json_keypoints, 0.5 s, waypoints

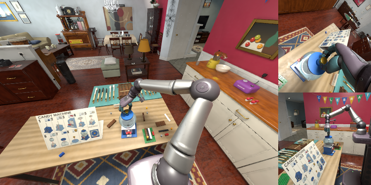R 466 143 285, 0 0 -100, -22 98 0, 22, tips 14 28 124, 24 65 125, 6 65 125, -10 40 65, -21 39 58. Base. Camera 26 136 853, 73 -15 -66, -20 -98 0
{"arm": {"points": [465.7, 143.4, 405.3, 470.2, 122.7, 285.3, 461.0, 163.7, 285.3], "thumb": [14.0, 28.0, 124.4], "index": [24.2, 64.7, 125.2], "middle": [6.4, 65.3, 124.8], "ring": [-9.8, 40.4, 64.7], "little": [-21.5, 39.0, 58.2]}, "base": [0.0, 0.0, 0.000]}

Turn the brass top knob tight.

{"arm": {"points": [464.4, 144.0, 403.8, 454.2, 135.1, 283.9, 474.0, 152.2, 283.8], "thumb": [19.0, 61.8, 109.7], "index": [21.4, 47.6, 119.0], "middle": [5.3, 50.1, 118.4], "ring": [-9.7, 40.1, 59.0], "little": [-20.8, 39.2, 54.0]}, "base": [0.1, 0.0, 0.000]}
